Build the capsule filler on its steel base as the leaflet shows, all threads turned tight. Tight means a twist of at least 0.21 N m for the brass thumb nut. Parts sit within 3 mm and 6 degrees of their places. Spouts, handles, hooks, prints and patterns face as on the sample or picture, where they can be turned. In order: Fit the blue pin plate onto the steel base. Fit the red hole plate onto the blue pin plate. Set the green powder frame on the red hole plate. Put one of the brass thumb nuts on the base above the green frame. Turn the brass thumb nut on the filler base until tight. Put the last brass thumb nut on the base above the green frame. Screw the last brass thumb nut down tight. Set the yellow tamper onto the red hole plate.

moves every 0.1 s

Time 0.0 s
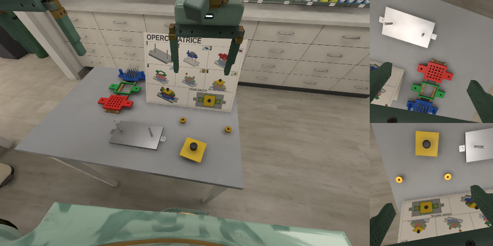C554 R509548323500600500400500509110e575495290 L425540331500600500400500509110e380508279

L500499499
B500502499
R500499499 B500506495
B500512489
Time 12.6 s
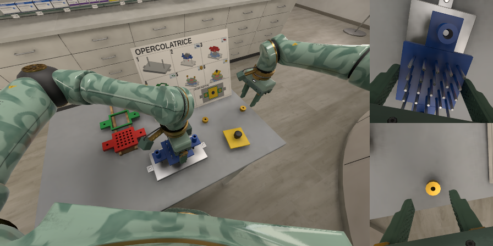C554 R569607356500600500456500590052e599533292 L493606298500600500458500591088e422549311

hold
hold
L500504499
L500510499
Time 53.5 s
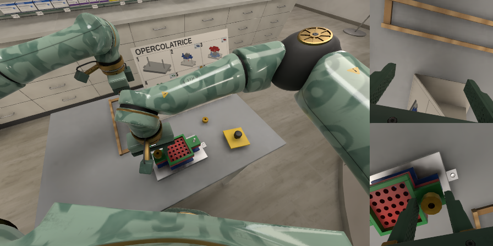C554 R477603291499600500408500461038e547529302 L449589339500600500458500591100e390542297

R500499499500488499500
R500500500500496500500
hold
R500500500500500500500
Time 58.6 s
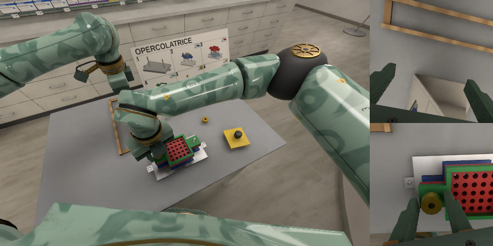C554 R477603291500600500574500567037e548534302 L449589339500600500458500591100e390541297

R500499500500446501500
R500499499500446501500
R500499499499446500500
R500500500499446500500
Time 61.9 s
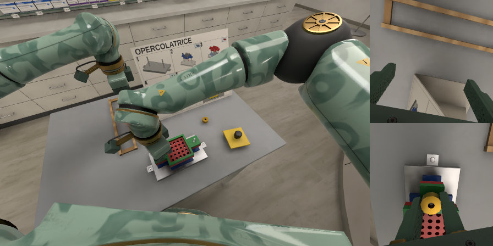C554 R477603291500600500443500582026e546525301 L449589339500600500458500591100e390541297

R500500499501554500500e503514502
R500500499501554500500
R500500499500554500500
R500500499501554500500
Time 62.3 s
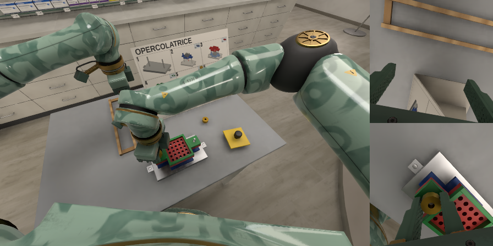C554 R477603291500600500521500598026e547531302 L449589339500600500458500591100e390542297

R500500499501554500500
R500500499501555500500
R500500499501554500500
R500500499500554500500e503518500
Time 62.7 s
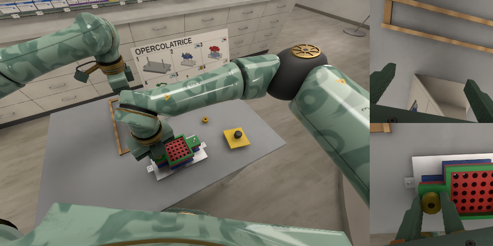C554 R477603291500600500587500550026e548536302 L449589339500600500458500591100e390542297

R500501499500554500500
R500501499500555500500
R501501499500554500500
R501501499501554499500
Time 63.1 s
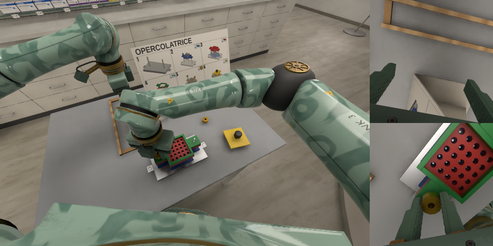C554 R477603291499600500596500470026e550543302 L449589339500600500458500591100e390542297

R501501499500554499500
R501501499500554500500
R501501499500554500500e500521496
R501501499500552499500
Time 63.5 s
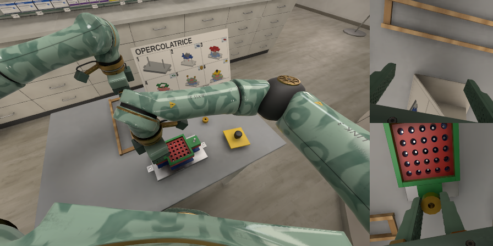C554 R477603291500600500543500410026e550551301 L449589339500600500458500591100e390542297

R501501499500542499500
R501501498500529500511
R501501498500516500500
R501501499500502500500
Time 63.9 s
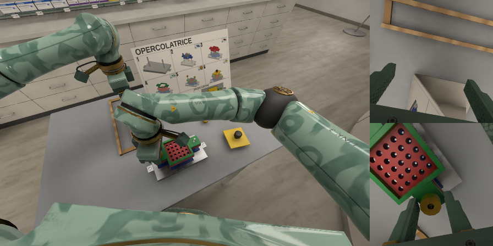C554 R477603291500600500497500400037e549555300 L449589339500600500458500591100e390542297

R500500499500482500500
R500500499500463500500
R500499500499453500500
R500499500499448500500
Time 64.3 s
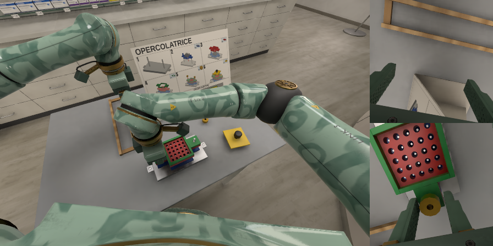C554 R477603291500600500543500410037e550551301 L449589339500600500458500591100e390542297

R500499500500446500500
R500499499500446500500
R500499500499446500500e500487502
R500499500499446500500
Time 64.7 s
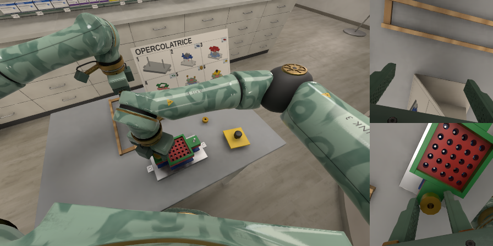C554 R477603291500600500592500461037e549543302 L449589339500600500458500591100e390542297

R500499500499446501500
R500499499499446501500
R500499499500446500500
R500500500500446500500
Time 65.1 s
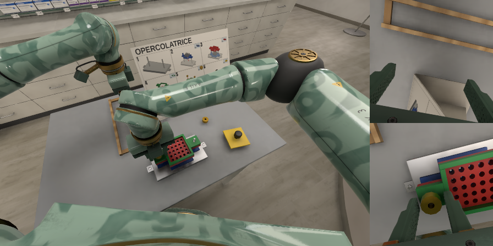C554 R477603291500600500586500550037e548536302 L449589339500600500458500591100e390541297

R500500500499446500500
R500499500499446500500
R500499500500446501500
R500499500500446501500
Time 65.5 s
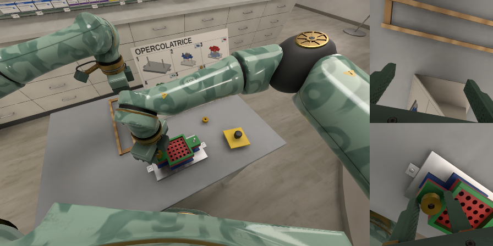C554 R477603291500600500521500598037e547530302 L449589339500600500458500591100e390541297

R500499500499446500500
R500499499499446500500
R500500499500446500500
R500499500500446500500e499494499
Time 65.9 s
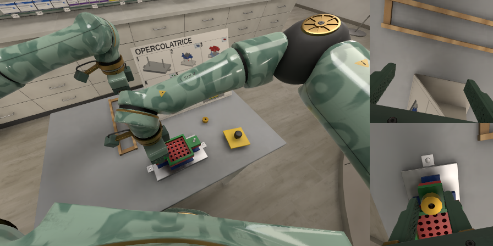C554 R477603291500600500442500582037e546524301 L449589339500600500458500591100e390541297

R500499500499446500500
R500500500499446500500
R500500500500446500500
R500499499500446500500
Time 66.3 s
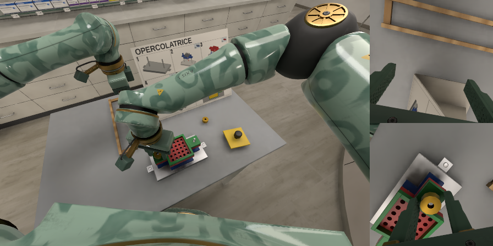C554 R477603291500600500401500513037e545521300 L449589339500600500458500591100e390541297

R500499499500446500500
R500500499499448500500
R500499500499458500500
R500499500500471500485
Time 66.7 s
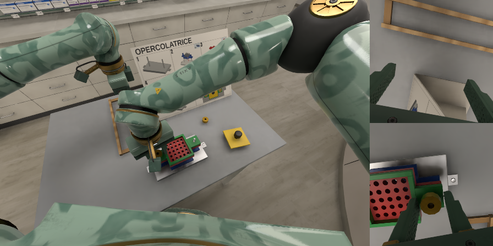C554 R477603291500600500419500442037e544518300 L449589339500600500458500591100e390542297

R500500499500485500500
R500500499500495500500
hold
R500500499500500500495
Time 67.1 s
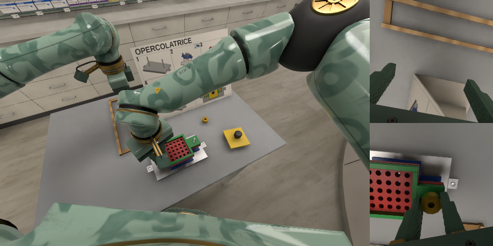C554 R477603291500600500428500431026e543518300 L449589339500600500458500591100e390542297

hold
hold
R500500500500519500500
R500500500500539500500
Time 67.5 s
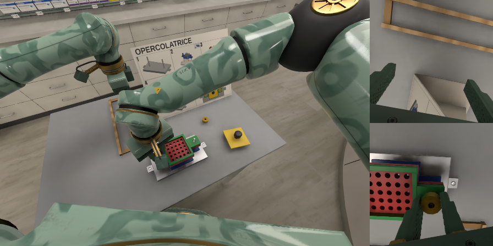C554 R477603291500600500420500440026e544518300 L449589339500600500458500591100e390542297

R500500500501548500500
R500500499501551500500
R500500499500553500500e504511503
R500500499500554500500
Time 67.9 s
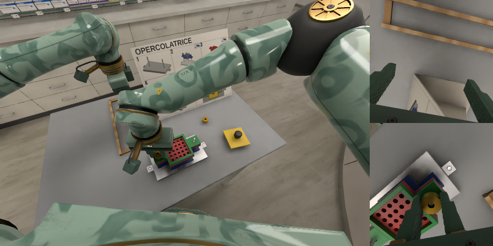C554 R478603291500600500401500512026e545521300 L449589339500600500458500591100e390541297

R500500499500554500500
R500500499500554500500
R500500499501554500500
R500500499501554500500
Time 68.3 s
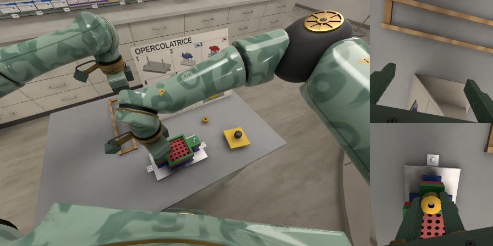C554 R477602291500600500442500581026e546524301 L449589339500600500458500591100e390541297

R500500499500554500500
R500500499500554500500e504514502
R500501499501553500500
R500501499501553500500
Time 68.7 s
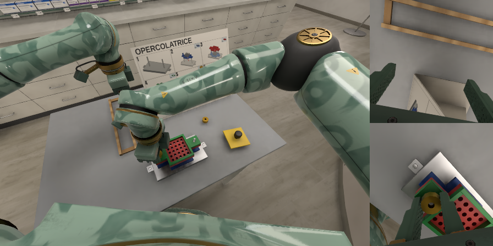C554 R477603291500600500520500598026e547530302 L449589339500600500458500591100e390541297

R500501499501554500500
R500501500500554500500
R500501500500553500500e504517501
R500501500501554500500
